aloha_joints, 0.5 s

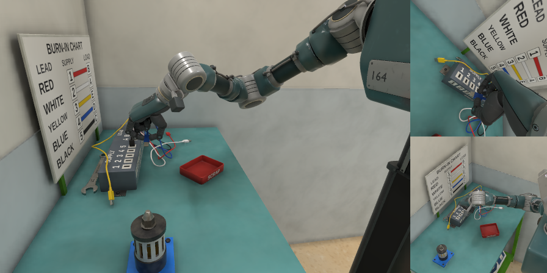R joints 35 42 -39 109 18 -91 38, 564 -235 932, -1 -28 -96, 99 -10 2, 4, tips 18 33 107, 19 59 108, 6 45 63, -10 43 55, -22 43 50. Torso joints 739. Base. Camera 516 368 1194, -17 -91 -39, -98 17 4
[0.616, 0.732, -0.673, 1.909, 0.307, -1.583, 0.663, 0.04, 0.018, 0.033, 0.107, 0.019, 0.059, 0.108, 0.006, 0.045, 0.063, -0.010, 0.043, 0.055, -0.022, 0.043, 0.050, 0.739, 0.000, 0.000, 0.000]

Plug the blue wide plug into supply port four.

[0.706, 0.730, -0.825, 1.726, 0.107, -1.511, 0.475, 0.00, 0.019, 0.045, 0.100, 0.021, 0.046, 0.101, 0.007, 0.045, 0.063, -0.010, 0.043, 0.055, -0.022, 0.042, 0.051, 0.739, 0.000, 0.000, 0.000]
